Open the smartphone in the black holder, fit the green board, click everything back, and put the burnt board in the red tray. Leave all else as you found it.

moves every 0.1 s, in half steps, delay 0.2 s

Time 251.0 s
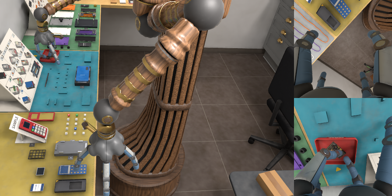C540 R355766666500600500427500432013t500484679i646500657m500516679r354500657e430669734 L477725421500600500491500600195t500610679i610500679m500390679r390500679e541575443

R502456500
R502444502e494468508
R512426504e498460514
R528418505e509458522
R558436506e529470533
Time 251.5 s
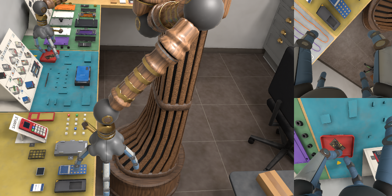C540 R355754666500600500427500432013t500484679i646500657m500516679r354500657e430664736 L477725421500600500491500600195t500610679i610500679m500390679r390500679e541575443

R590464509e547484541
R604486511e559496544
R606496513e561502540
R596502511e557508532
R582502509e547502525
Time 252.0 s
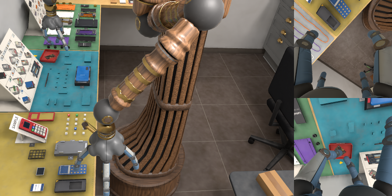C540 R373740668499600500427499432013t500484679i646500657m500516679r354500657e441657747 L477725421500600500491500600195t500610679i610500679m500390679r390500679e541575443

R560502506
R540500505
R522500501
hold
R502500502
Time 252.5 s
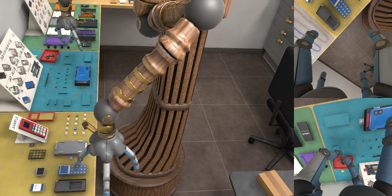C540 R392741670499600500427500432013t500484679i646500657m500516679r354500657e453657754 L477725421500600500491500600195t500610679i610500679m500390679r390500679e541575443

hold
Rt500499500m500501500
Rt500486505i495500504m500514504r505500504
Rt500456510i484500512m500544509r516500512
Rt500431506i472500518m500573505r528500518
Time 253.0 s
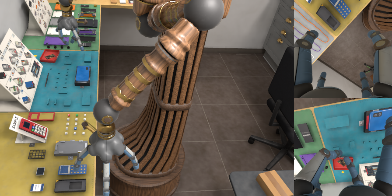C540 R393741670500600500427500432013t500484679i646500657m500516679r354500657e454657754 L477725421500600500491500600195t500610679i610500679m500390679r390500679e541575443

Rt500428496i470500517m500574497r530500516
Rt500448491i478500511m500556491r522500511
Rt500473492
hold
hold
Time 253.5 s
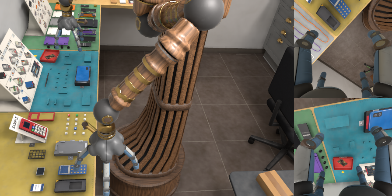C540 R393741670500600500427500432177t500401683i614500677m500597683r386500677e454657754 L477725421500600500491500600195t500610679i610500679m500390679r390500679e541575443

hold
hold
hold
hold
hold
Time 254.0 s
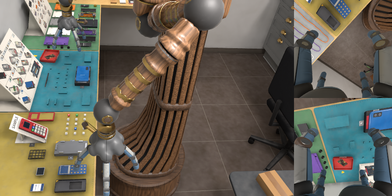C540 R393741670500600500427500432195t500390679i610500679m500609679r390500679e454657754 L477725421500600500491500600195t500610679i610500679m500390679r390500679e541575443

hold
hold
hold
hold
hold
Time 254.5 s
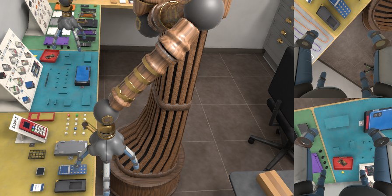C540 R393741670500600500427500432195t500390679i610500679m500609679r390500679e454657754 L477725421500600500491500600195t500610679i610500679m500390679r390500679e541575443

done
